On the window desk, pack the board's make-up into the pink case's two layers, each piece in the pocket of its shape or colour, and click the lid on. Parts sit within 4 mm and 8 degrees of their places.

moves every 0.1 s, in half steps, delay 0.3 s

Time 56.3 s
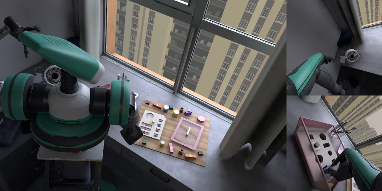C542 R479791537518598493541499591002t515533625i516556626m506545565r490542558l478542552e517755455 L368695536500600500521500402096t515512623i521394624m504394625r487393622l472396602e321682454

hold
R500498500
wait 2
R500502502502496498500
R500504506504494496500
R500506504
R500506502
R500510500
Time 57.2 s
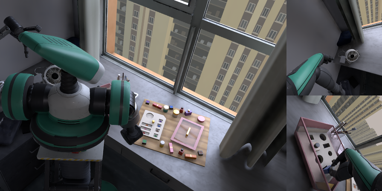C542 R479791538519598494539498592002t515533625i516556626m506545565r490542558l478542552e518755455 L368695536500600500521500402096t515512623i521394624m504394625r487393622l472396602e321682454

R500512500
R500512500
R500514500
R502516498
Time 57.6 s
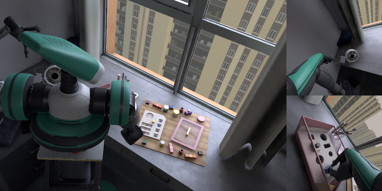C542 R478793538519598495539497592002t515533625i516556626m506545565r490542558l478542552e518755454 L368695536500600500521500402096t515512623i521394624m504394625r487393622l472396602e321682454

hold
hold
R502502500498500500500
R500492500
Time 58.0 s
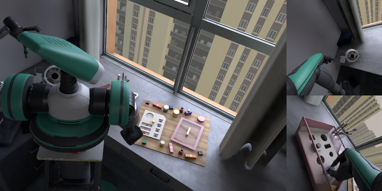C542 R478793538519598496539496592003t515531625i516554626m506545565r490542558l478542552e517755454 L367695535500600500521500402096t515512623i521394624m504394625r487393622l472396602e321682454

R504490500497506508500
R506490500497512514500
R506496498499510512500
hold
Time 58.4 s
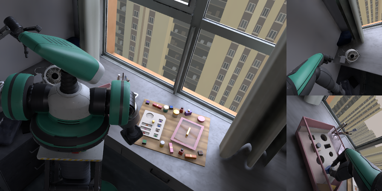C542 R478792539518598495540497592003t515532625i516555626m506545565r490542558l478542552e517755454 L368695536500600500521500402096t515512623i521394624m504394625r487393622l472396602e321682454

hold
hold
hold
hold
